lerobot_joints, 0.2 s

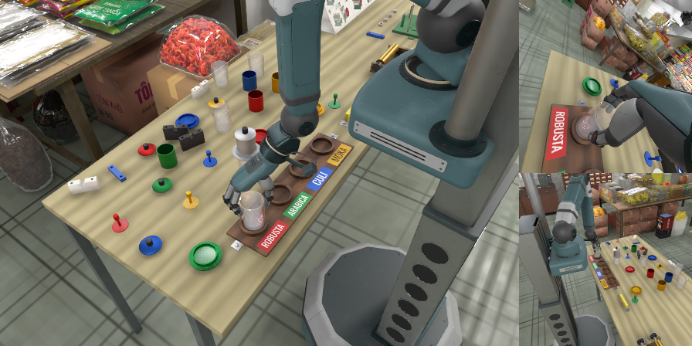R joints -59 46 137 -40 0, 257 356 82, 1 1 -100, 52 86 1, 49, tips 15 13 124, 24 77 125, 6 78 125. Torso joints 771. Base. Camera -166 754 775, 49 -50 -71, -74 -67 -5
{"j1.pos": -58.8, "j2.pos": 45.6, "j3.pos": 136.9, "j4.pos": -40.3, "j5.pos": 0.0, "grip.pos": 51, "thumb_x.pos": 15.5, "thumb_y.pos": 12.9, "thumb_z.pos": 124.0, "index_x.pos": 23.8, "index_y.pos": 77.1, "index_z.pos": 125.2, "middle_x.pos": 6.1, "middle_y.pos": 77.5, "middle_z.pos": 125.4, "t1.pos": 771.2, "forward.pos": 0.0, "left.pos": 0.0, "turn_left.pos": 0.0}

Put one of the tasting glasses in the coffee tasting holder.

{"j1.pos": -58.8, "j2.pos": 47.5, "j3.pos": 136.1, "j4.pos": -41.3, "j5.pos": -0.1, "grip.pos": 36, "thumb_x.pos": 16.2, "thumb_y.pos": 26.7, "thumb_z.pos": 122.3, "index_x.pos": 22.9, "index_y.pos": 70.7, "index_z.pos": 124.3, "middle_x.pos": 6.1, "middle_y.pos": 70.2, "middle_z.pos": 123.6, "t1.pos": 771.3, "forward.pos": 0.1, "left.pos": 0.0, "turn_left.pos": 0.0}
